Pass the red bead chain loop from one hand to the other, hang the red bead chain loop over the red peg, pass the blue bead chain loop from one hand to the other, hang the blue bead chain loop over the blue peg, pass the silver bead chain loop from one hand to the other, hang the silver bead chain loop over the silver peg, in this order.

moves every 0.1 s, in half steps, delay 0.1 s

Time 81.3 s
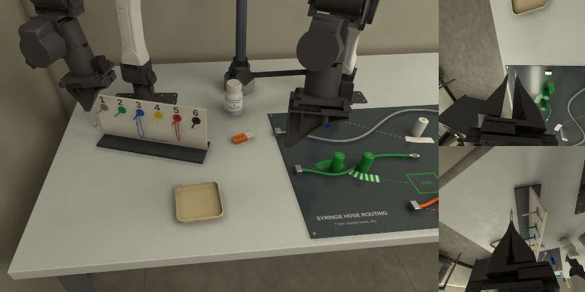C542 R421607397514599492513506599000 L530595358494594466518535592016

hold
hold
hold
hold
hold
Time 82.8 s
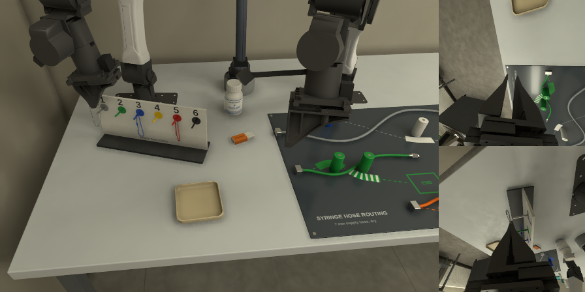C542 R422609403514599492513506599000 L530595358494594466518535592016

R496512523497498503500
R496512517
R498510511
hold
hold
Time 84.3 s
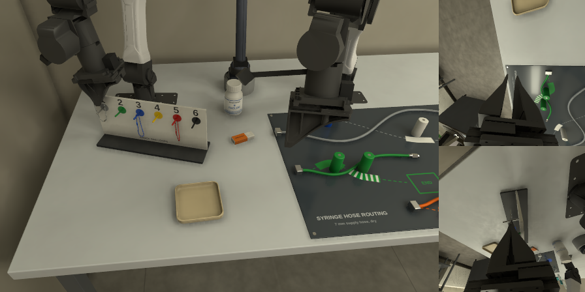C542 R423611408514599492513506599000 L530595358494594466518535592016

hold
hold
hold
hold
hold
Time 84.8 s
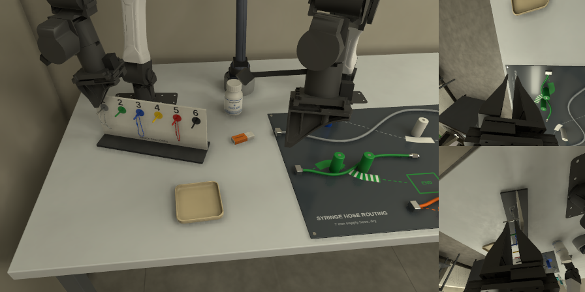C542 R423611408514599492513506599012 L530595358494594466518535592016

hold
hold
hold
hold
hold
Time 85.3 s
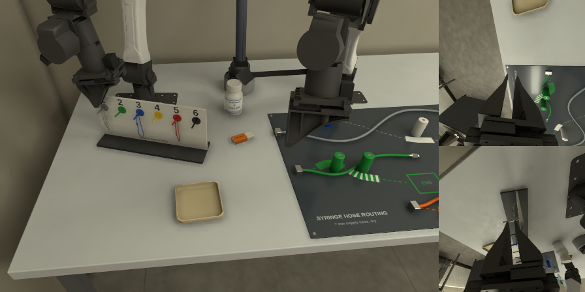C542 R423611408514599492513506599012 L530595358494594466518535592016

hold
hold
hold
hold
hold
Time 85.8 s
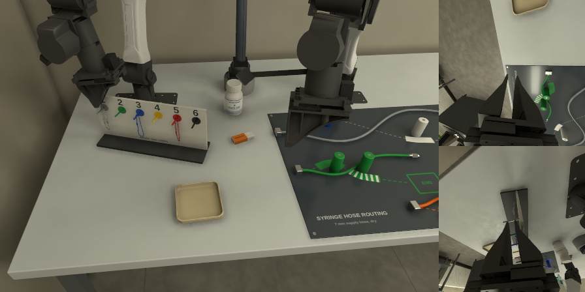C542 R423611408514599492513506599012 L530595358494594466518535592016

hold
hold
hold
hold
hold
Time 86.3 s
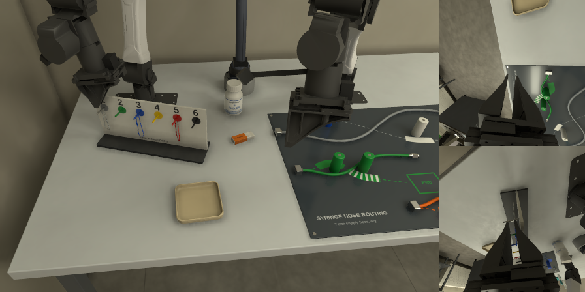C542 R423611408514599492513506599012 L530595358494594466518535592016

hold
hold
hold
hold
hold
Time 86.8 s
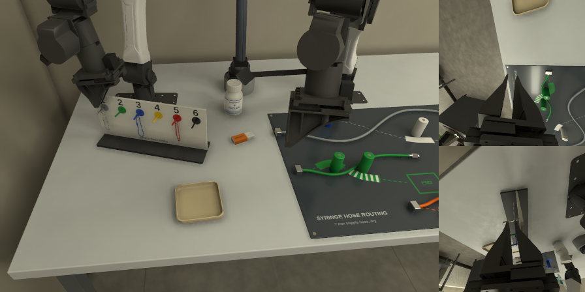C542 R423611408514599492513506599012 L530595358494594466518535592016

hold
hold
hold
hold
hold
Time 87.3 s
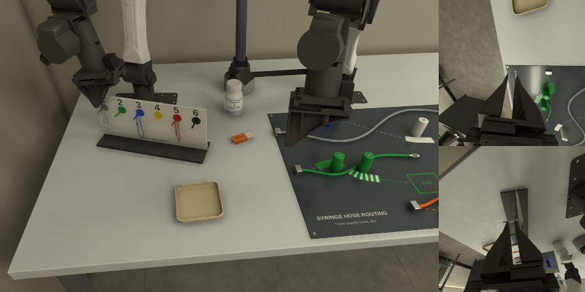C542 R423611408514599492513506599012 L531595358494594466518535592016

hold
hold
R496492500501498502500
R494484496505500502500
R492470486505502502500
R488456468
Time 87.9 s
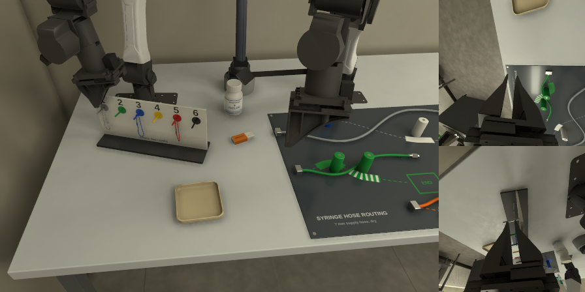C542 R423611408514599492513506599012 L531595358494594466518535592016

R479450440
R472456417501502502500
R467468399498502501500
R466484397496500501500
R472494417
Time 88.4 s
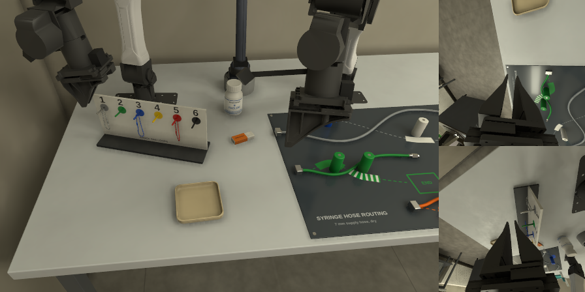C542 R420603396514599492513507599012 L531595358494594466518535592016

R479498440498498501500
R485498463
hold
hold
hold
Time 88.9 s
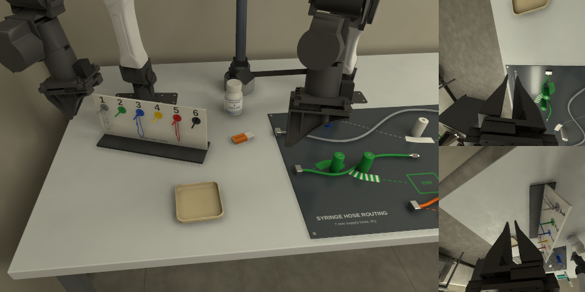C542 R417603386514599491513507599012 L531595358494594466518535592016

hold
hold
hold
hold
hold
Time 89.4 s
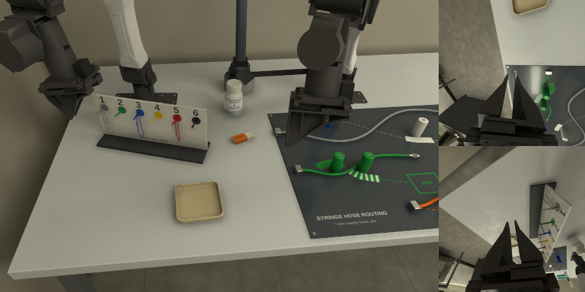C542 R417603386514599491513507599012 L531595358494594466518535592016

hold
hold
hold
hold
hold
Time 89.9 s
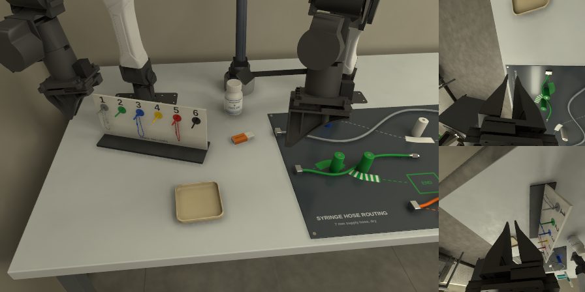C542 R417603386514599491513507599012 L531595357494594466518535592016

done
